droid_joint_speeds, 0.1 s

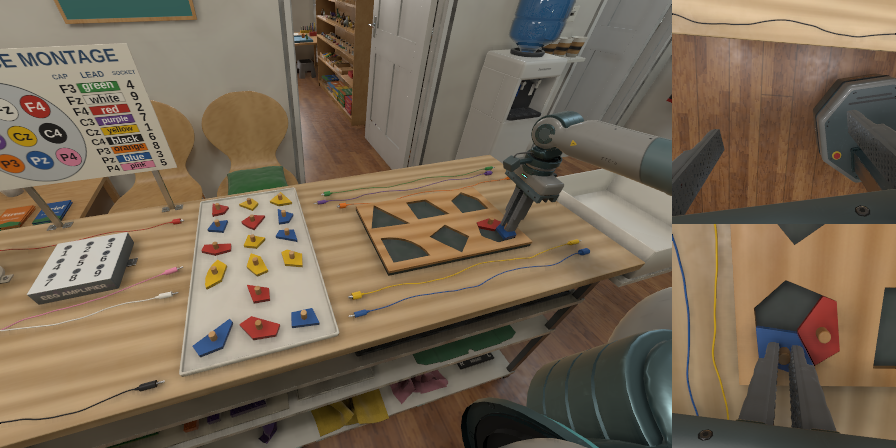R joints 103 93 -107 88 -91 86 -72, 415 -729 47, 0 0 -100, 93 -38 0, 12. L joints -5 120 12 130 117 -76 41, 390 409 229, 0 0 -100, 0 -100 0, 128. Torso joints 623. Base. Head -29 41. Camera 127 -42 557, 66 -36 -66, -48 -88 0

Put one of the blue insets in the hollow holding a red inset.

[-0.04, 0.00, -0.03, -0.02, 0.01, -0.07, -0.01, 0.95, 0.00, 0.00, 0.00, 0.00, 0.00, 0.00, 0.00, 0.00, 0.000, 0.000, 0.000, 0.00, 0.00, 0.00]
